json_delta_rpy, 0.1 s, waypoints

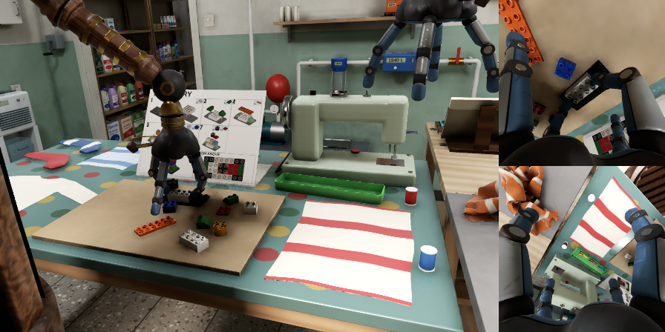R 648 -362 1102, 0 0 -100, 0 100 0, 195, tips 0 -110 179, 109 0 179, 0 109 179, -109 0 179. L 554 210 805, -2 0 -100, -20 98 0, 57, tips 0 38 177, 128 0 172, 0 -39 177, -115 0 177. Camera -168 -441 1225, 81 48 -35, 49 -87 -5

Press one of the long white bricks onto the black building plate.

{"right": {"position": {"x": -0.3, "y": 0.0, "z": 0.1}, "rotation": {"roll": 0.1, "pitch": 0.0, "yaw": 0.0}, "thumb": {"thumb_x": 0.0, "thumb_y": 0.1, "thumb_z": 0.0}}, "left": {"position": {"x": 0.3, "y": 1.2, "z": -1.8}, "rotation": {"roll": 0.0, "pitch": -0.1, "yaw": 0.0}, "grip": 0.22, "thumb": {"thumb_x": 0.0, "thumb_y": -19.1, "thumb_z": -8.7}, "index": {"index_x": 1.8, "index_y": 0.0, "index_z": -0.5}, "middle": {"middle_x": -0.1, "middle_y": 28.4, "middle_z": -12.8}, "ring": {"ring_x": -0.1, "ring_y": 0.0, "ring_z": -0.1}}}
